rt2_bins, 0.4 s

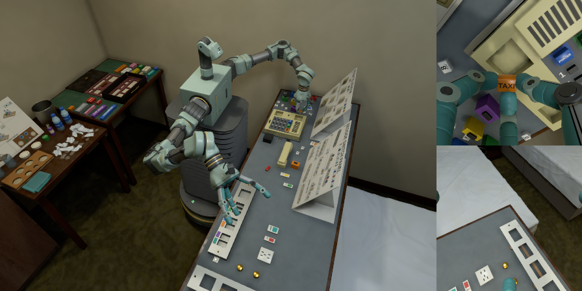R 485 -683 437, 76 -43 -49, -64 -63 -44, 142, tips 0 -82 147, 71 41 147, -71 41 147. L 479 285 91, 0 1 -100, -20 -98 -1, 13, tips 0 15 147, 17 -11 147, -7 -5 144. Base. Camera 641 -1115 1182, -33 62 -71, 91 41 -6

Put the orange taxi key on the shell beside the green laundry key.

0 128 128 128 128 128 128 0 128 128 128 128 128 128 128 128 128 108 55 118 129 128 222 254 128 128 128 128 128 128 128 128 128 128 128 128
